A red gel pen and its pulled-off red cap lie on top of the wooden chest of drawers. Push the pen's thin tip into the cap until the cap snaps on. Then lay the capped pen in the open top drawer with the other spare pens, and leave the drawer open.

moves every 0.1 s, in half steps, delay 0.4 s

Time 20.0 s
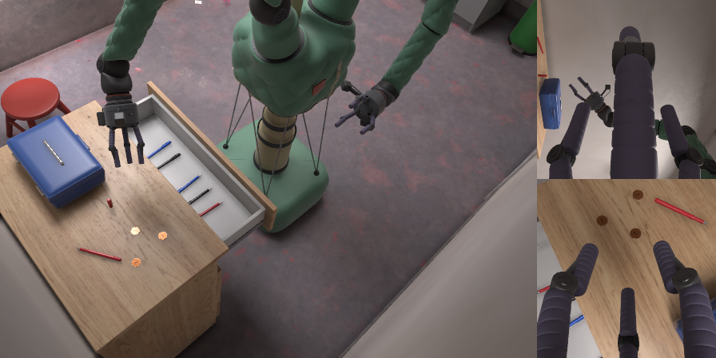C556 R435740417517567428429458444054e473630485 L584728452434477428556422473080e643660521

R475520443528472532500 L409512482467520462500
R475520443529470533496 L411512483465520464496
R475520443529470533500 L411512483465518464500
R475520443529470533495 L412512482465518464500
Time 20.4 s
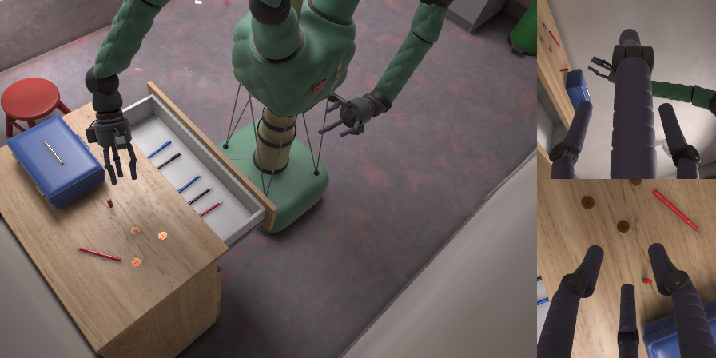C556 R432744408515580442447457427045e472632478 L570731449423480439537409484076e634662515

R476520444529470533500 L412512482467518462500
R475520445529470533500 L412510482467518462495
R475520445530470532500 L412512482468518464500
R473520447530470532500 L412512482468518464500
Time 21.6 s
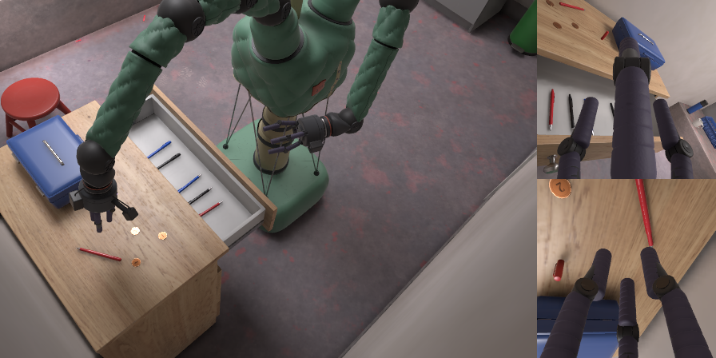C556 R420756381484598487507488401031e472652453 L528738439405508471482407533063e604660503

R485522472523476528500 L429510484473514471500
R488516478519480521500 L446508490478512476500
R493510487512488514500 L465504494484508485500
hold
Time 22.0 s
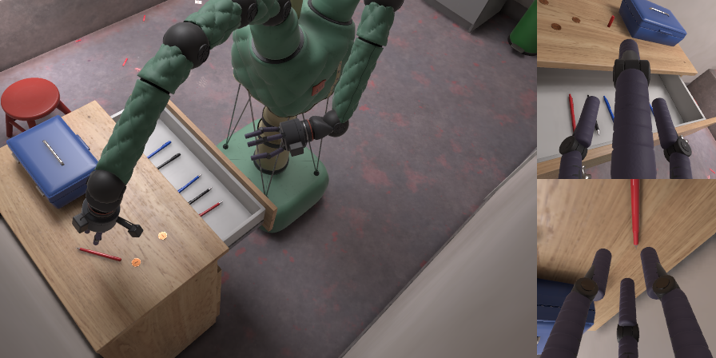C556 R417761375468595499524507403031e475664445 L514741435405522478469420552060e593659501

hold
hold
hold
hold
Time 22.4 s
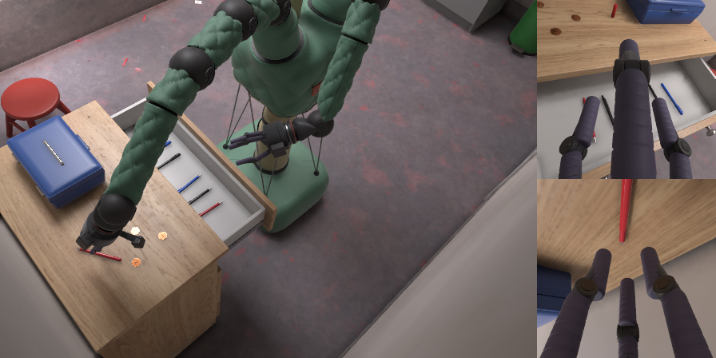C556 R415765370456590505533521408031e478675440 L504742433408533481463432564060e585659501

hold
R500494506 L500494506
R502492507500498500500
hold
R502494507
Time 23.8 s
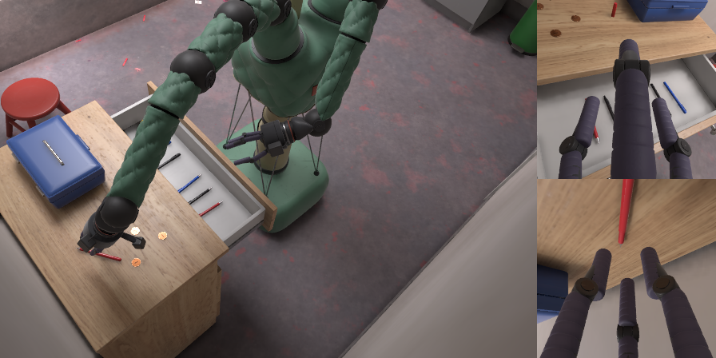C556 R415767370455589505535523409030e478676440 L503742433408534481462434565060e584659501

R499528504
hold
hold
R502506504500500500497
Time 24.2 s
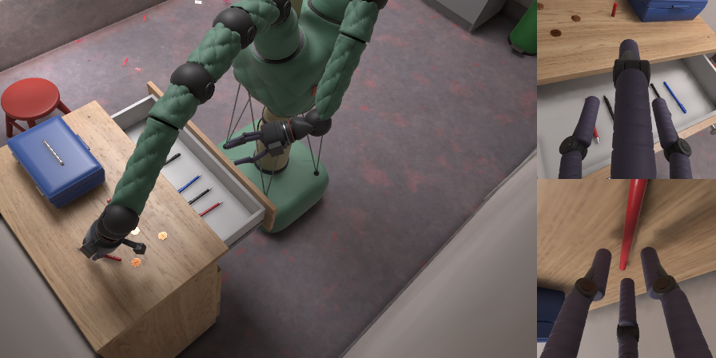C556 R414777371455589505535523409031e478685439 L503742433408534481462434565060e584659501

R502506504500500500496
R502506504499500501490
hold
hold
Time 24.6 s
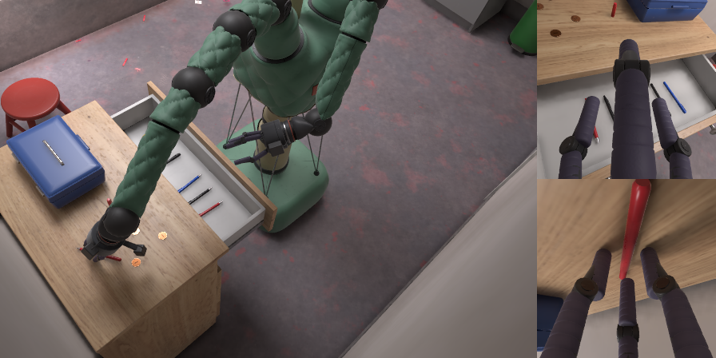C556 R414779371455589505535523409031e478689439 L504742433408534481462434565060e584659501

R500504506500500500477
hold
hold
hold
hold
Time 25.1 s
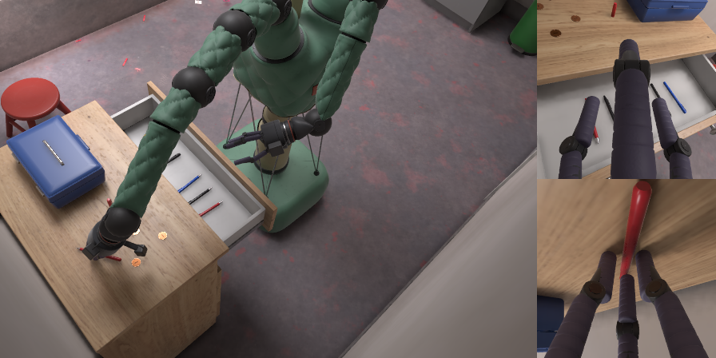C556 R414780371455589505535523409021e478689439 L504742433408534481462434565060e584659501

R502496504
hold
hold
hold
hold
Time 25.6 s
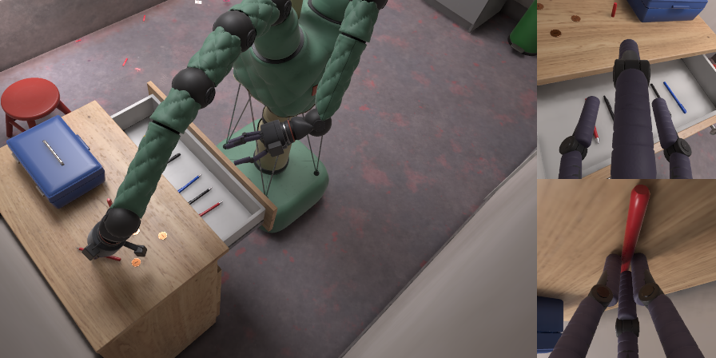C556 R414780371455589505534523409011e478689439 L503742433408534481462434565060e584659501

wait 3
R502496504500500500510
R502496504500500500508
hold
hold
R503498506500502500500
R504498504500508500500
R506500506500516500500
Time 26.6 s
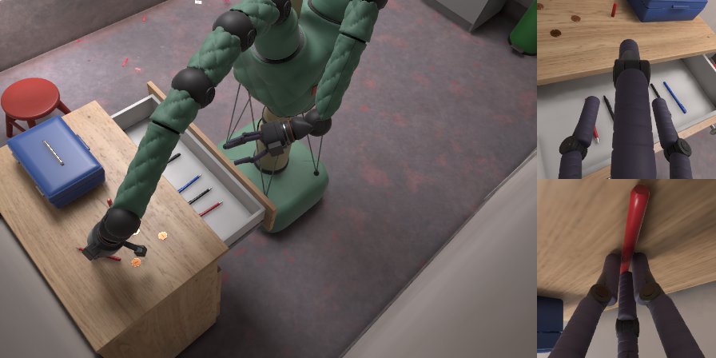C556 R414780371455589505534523409013e478689439 L503742433408534481462434565060e584659501

R510502504499524499500
R510502504499526499500
R510502504499520499481
hold
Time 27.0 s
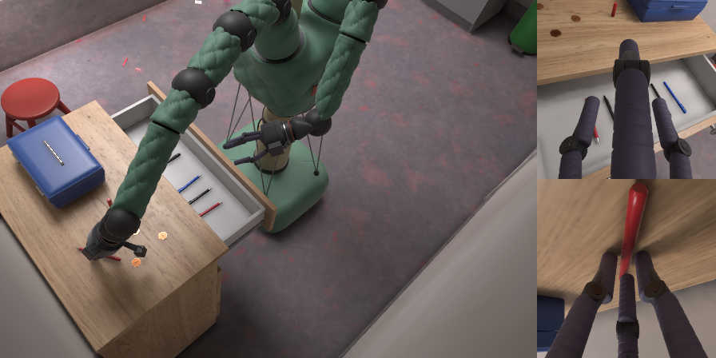C556 R414780371455589506533523408019e478689439 L503742433408534481462434565060e584659501

hold
hold
R507502504500500500500
hold
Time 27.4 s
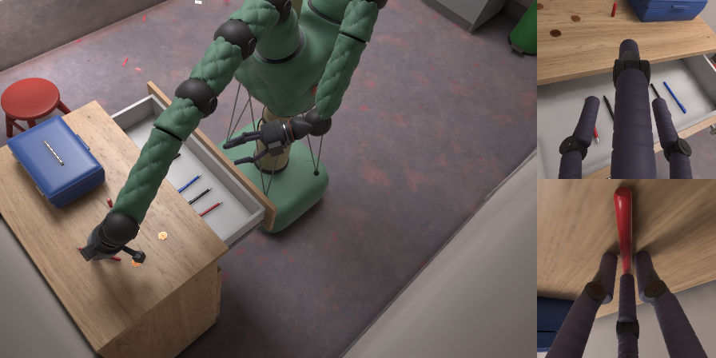C556 R414780371456589511521523405019e479696438 L503742433408534481462434565060e584659501

hold
hold
R503498506 L499498504500500500496
R503486506 L496498502499500499500
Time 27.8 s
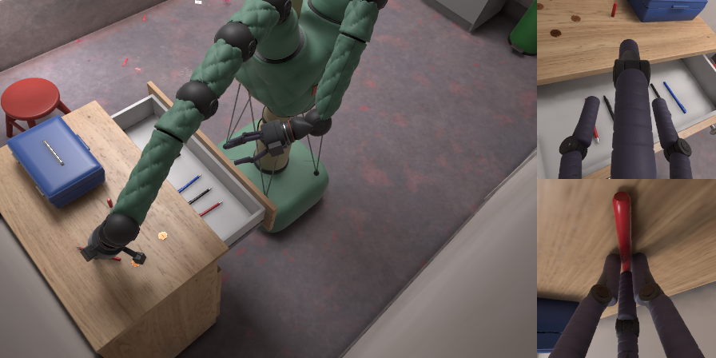C556 R415780371456589512520523405011e480698438 L504742433408534481462434565060e584659501

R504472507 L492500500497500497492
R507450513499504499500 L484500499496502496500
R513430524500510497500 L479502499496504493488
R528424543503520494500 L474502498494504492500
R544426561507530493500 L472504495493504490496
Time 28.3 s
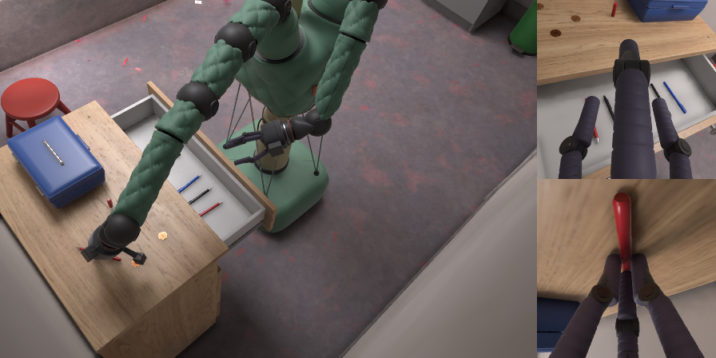C556 R415780371456589512520523405011e480698438 L503742433408534481462434565060e584659501

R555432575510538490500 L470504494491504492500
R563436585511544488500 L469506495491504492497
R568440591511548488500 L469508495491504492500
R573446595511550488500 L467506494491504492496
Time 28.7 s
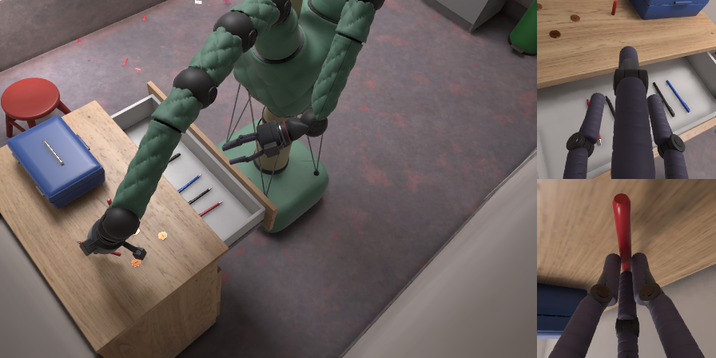C556 R416774372457589513518523404012e479685438 L501743432409536482462436567048e582659501

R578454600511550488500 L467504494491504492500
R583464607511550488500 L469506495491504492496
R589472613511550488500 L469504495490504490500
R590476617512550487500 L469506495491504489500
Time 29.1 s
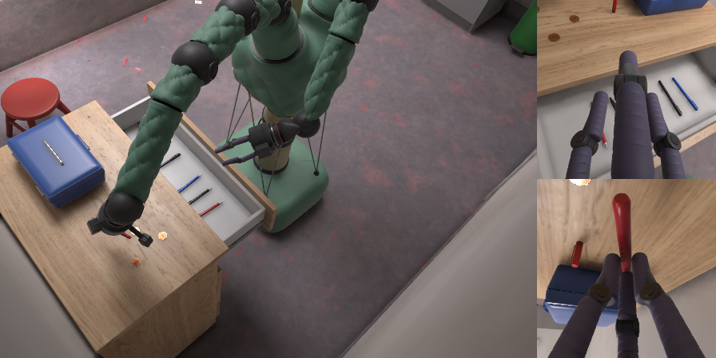C556 R425763385466590526498527404013e479669441 L496745431410540483460441570041e578660500

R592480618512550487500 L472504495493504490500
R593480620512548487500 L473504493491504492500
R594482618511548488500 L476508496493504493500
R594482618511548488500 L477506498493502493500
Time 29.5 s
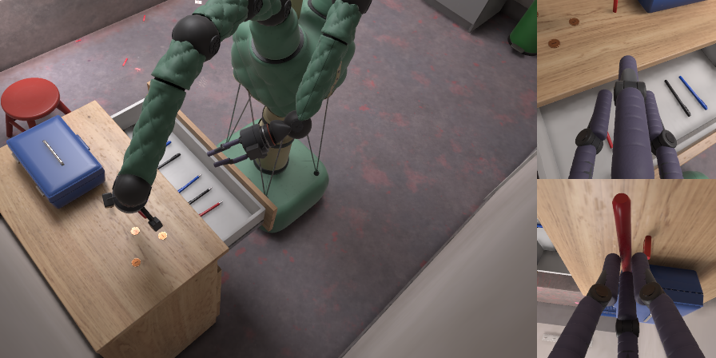C556 R436757398478590536477531408013e480655446 L491746429411543483459446574032e574662500

R591482616511548488500 L480506498493502493500
R586484607511546488500 L483506500494502494500
R571486588510538490500 L487506502496502496500
R554488565507528493500 L492502500497502497500
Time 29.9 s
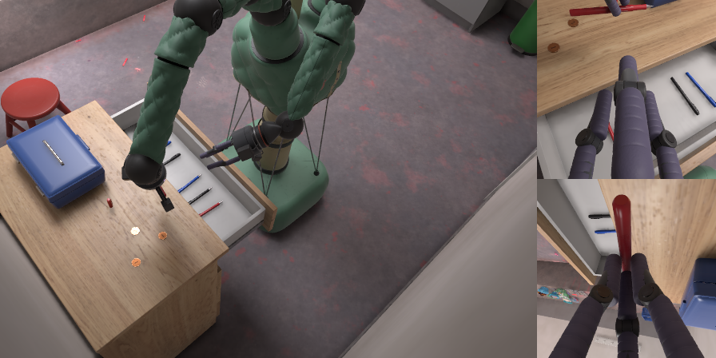C556 R451754418496589546455539420011e481644453 L486748428413547483459452577032e570664500

R531492540504518496500 L496500502
R516494521
hold
hold
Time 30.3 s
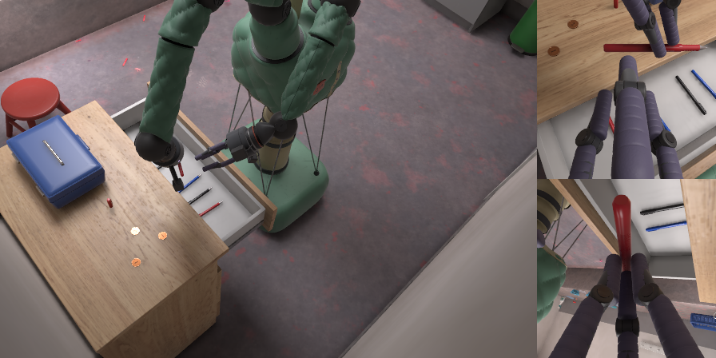C556 R463753433510586549441545433011e483636460 L483749427415549483458455579032e567665500

R500496503
hold
hold
hold
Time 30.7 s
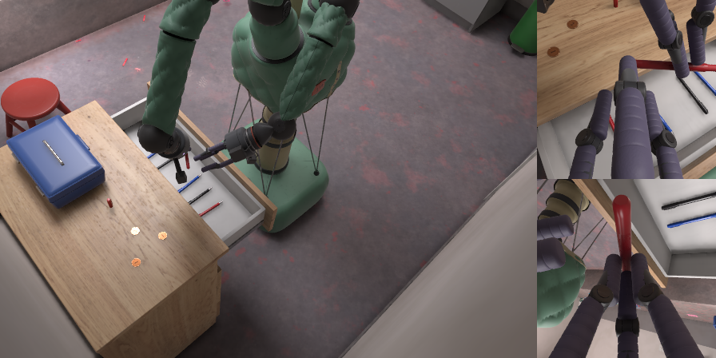C556 R469752439518585550436548441011e483634462 L483749427415550483458456580032e567666500

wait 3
L493500507499500499500
L485504510
L472510515496500499500
R499496501 L464514518493500499500
L461516518
L463514512
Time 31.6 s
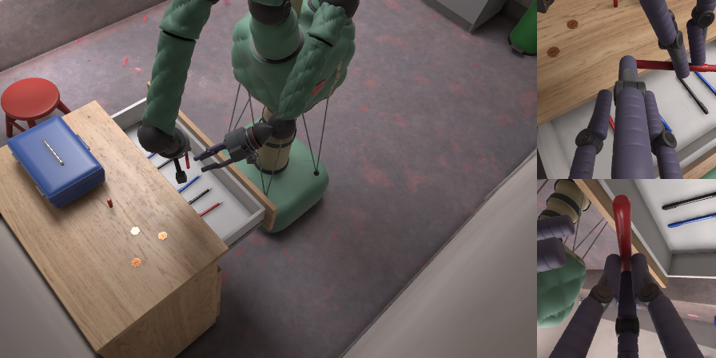C556 R469752440518585550436548441011e483634462 L482749427415550483458456580032e567665500

L470512508
L479508502
hold
hold
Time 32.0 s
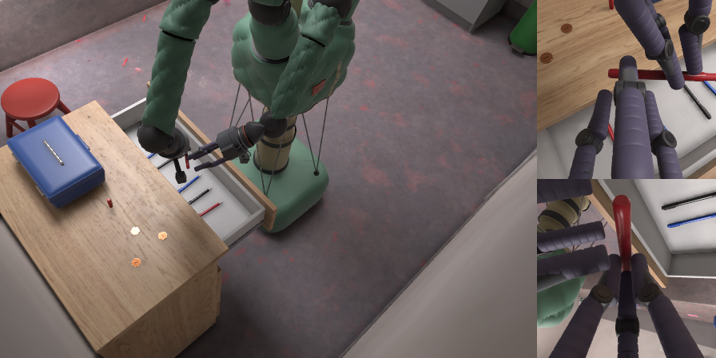C556 R468752439518585550436548441011e483634462 L477752429416550482458459581032e563667501

L497498503
hold
L500498503499500499468
L500496503
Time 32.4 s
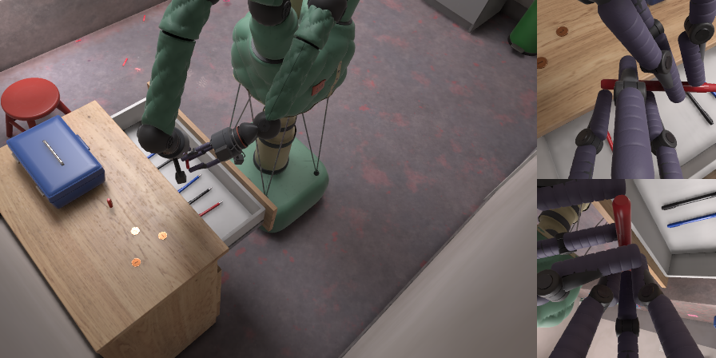C556 R468752439518585550436548441011e483634462 L473754429416550481458459581032e560670501

hold
hold
hold
hold
hold
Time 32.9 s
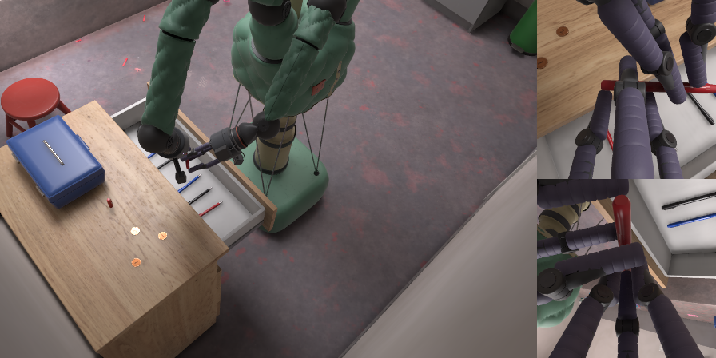C556 R468752439518585550436548441011e483634462 L473754429416551481458460581032e560670501

hold
hold
hold
R502498504500500500519
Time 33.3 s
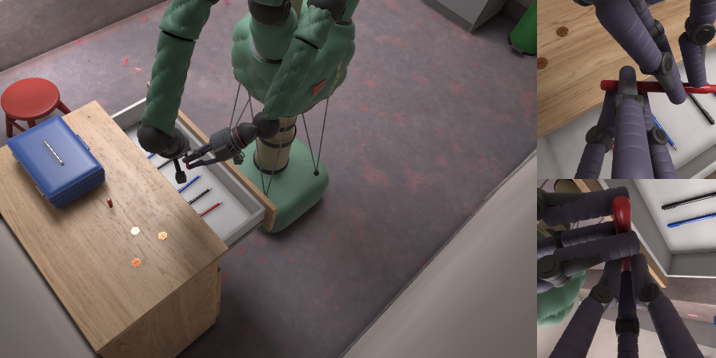C556 R468752439518585550436549441011e483634462 L473754429416551481458460581014e560670501

hold
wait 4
R500492500
R498484496
R493476490497500500500
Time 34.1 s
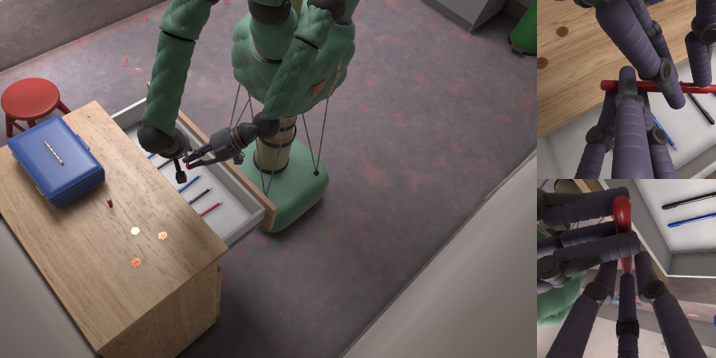C556 R469752440518585550436549441026e483634462 L473754429416551481458460581014e560670501

R486466483494502500500
R473470477487502502500 L506498503503498500500
R453480468479506505500 L516500498506494497500
R436498463469508506500 L532504492511488494500
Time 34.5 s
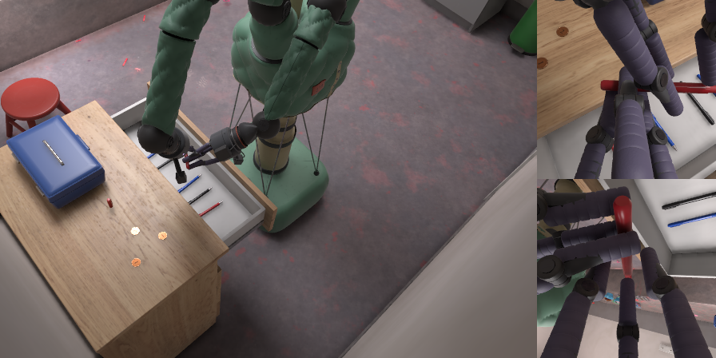C556 R469752439518585550436549441030e483634462 L473754429416551481458460581014e560670501

R421512461463510506500 L552508486518482490500
R414520459458510507500 L570512482525476485500
R410524458456512508500 L583514477531472482500
R407524458452512509500 L589514477534470480500
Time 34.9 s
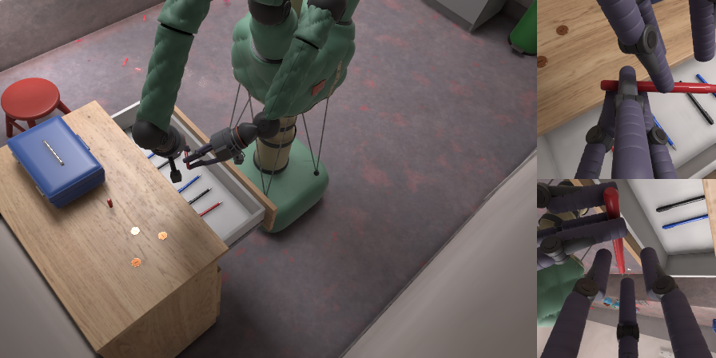C556 R466748436518586547435546440030e483632464 L473754429416551481457459581014e560670501

R407524458452512509500 L591516477535470478500
R407526458452512509500 L591518477535470478500
R409526457452512509500 L591518477535470478500
R409526457452512509500 L593518475535468478500
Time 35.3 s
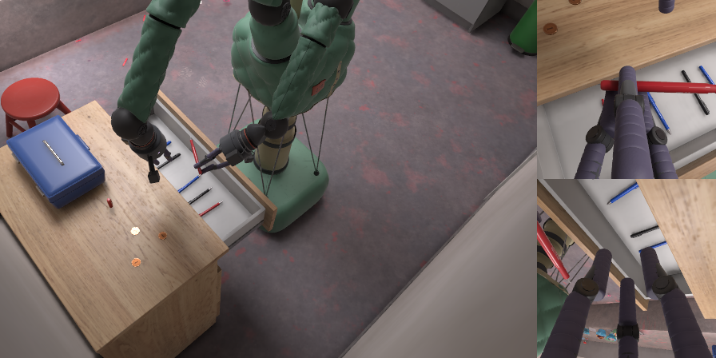C556 R453750429517595526430530435030e479632467 L483756426422558478446453570014e564666500

R409526457452512509500 L593516475535468478500
R410528458455512509500 L593516475535468478500
R416532461455512509500 L591516477534468480500
R429534465462510508500 L590516478534468480500
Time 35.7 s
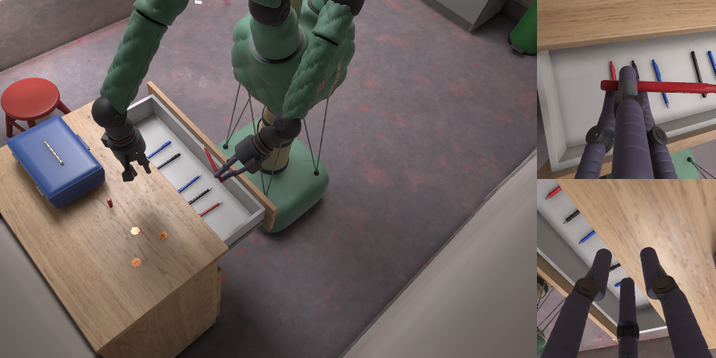C556 R440754422514599503425513435030e474634469 L495759423431569479432449553014e569661497

R446528473469508506500 L587516478534470480500
R464520482479506505500 L577512480529474481500
L563510486522480485500
R493502499 L542506493515486490500
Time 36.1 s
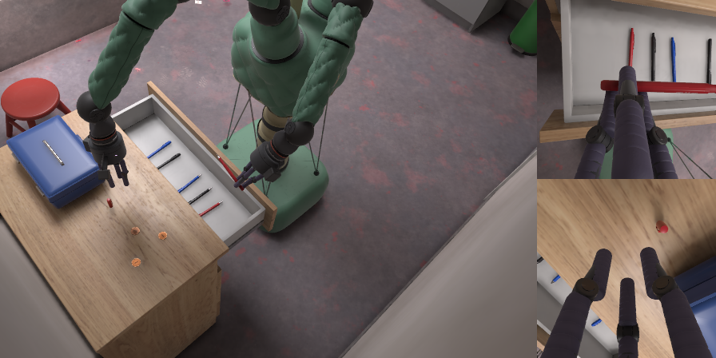C556 R425760414509597476421492440030e468640471 L511762418444581483418450528014e574661493

L524500498
L510498501503496497500
hold
hold
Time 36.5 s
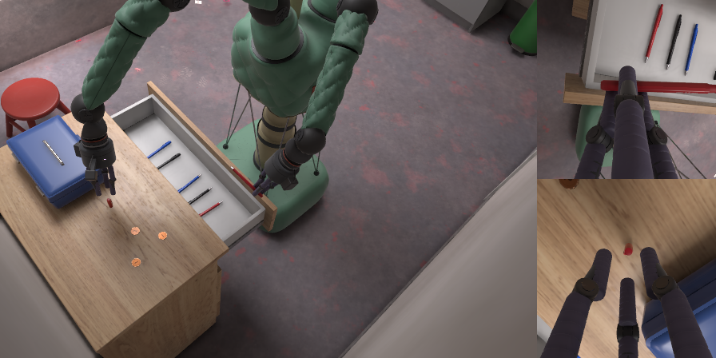C556 R417764410505592462419482444030e465646472 L524765414454588490411455508014e578664491

hold
hold
hold
hold
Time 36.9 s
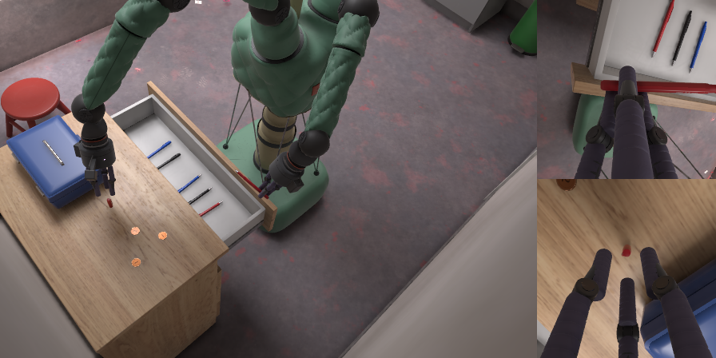C556 R417764410505592461419481445030e464646472 L527766414457590491410457503014e578665490

hold
R501508501
R503522500499500501500
R503542497
R503554494
R503556494
R503550497
R501536499
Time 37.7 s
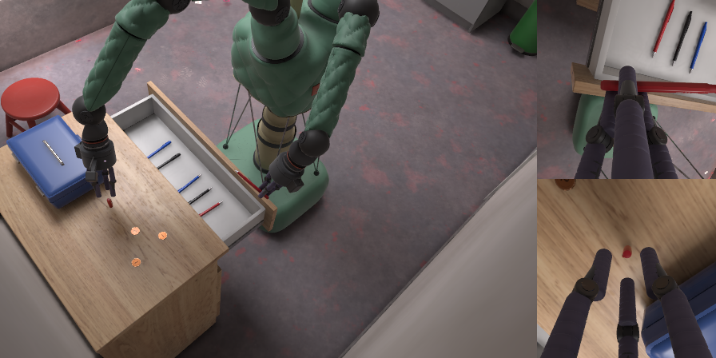C556 R417766410505592461419481445030e464647471 L527766414457590491410457503014e578665490

R500524500
R501514501
hold
hold
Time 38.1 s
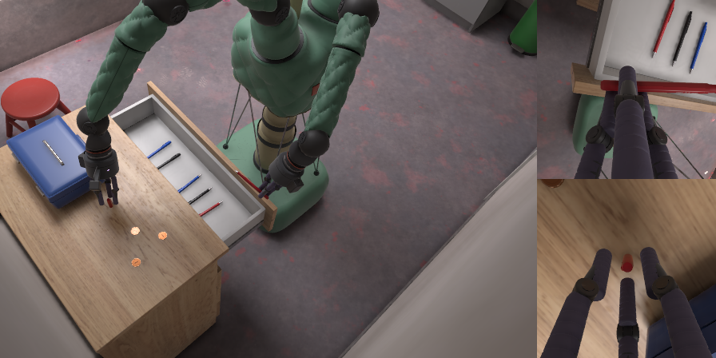C556 R417775409504592461419480445030e462653469 L527766414457590491410457503014e578665490

hold
R500496503500498500470
hold
hold
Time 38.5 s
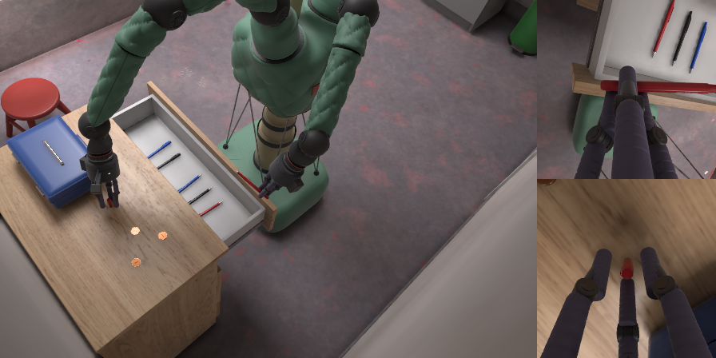C556 R417778409504592461419480445030e462656469 L527766414457590491410457503014e578665490

hold
hold
hold
hold
hold
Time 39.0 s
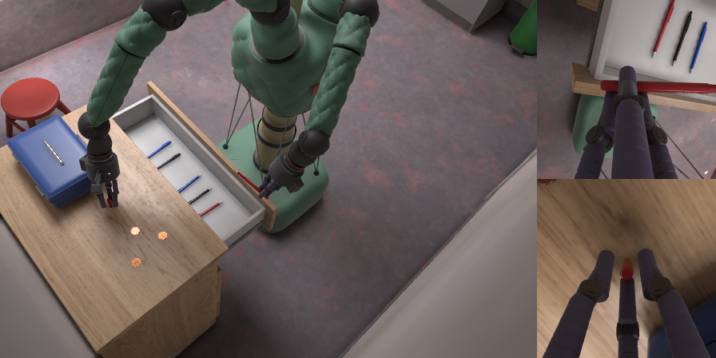C556 R417778408504592461419480444025e462656469 L527766414457590491410457503014e578665490

R502486504
R502472507499500499500
R509452511496500496500
R520436517493500490500
R544432523487500482500
R566436530482500472500
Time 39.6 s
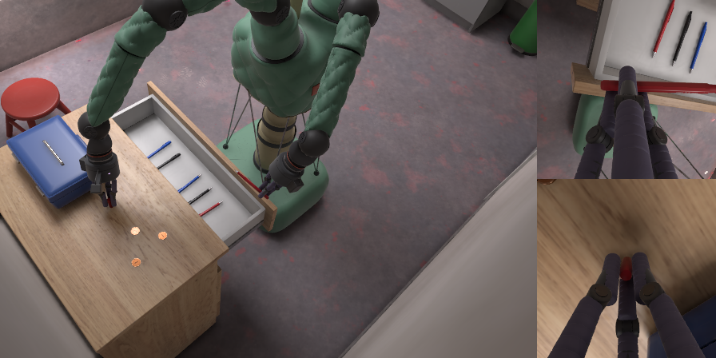C556 R417778409504592461419480444013e462656469 L527766414457590491410457503014e578665490

R584442534478500465500
R593448536475498459500
R600452538472498457500
R604458539471498455500
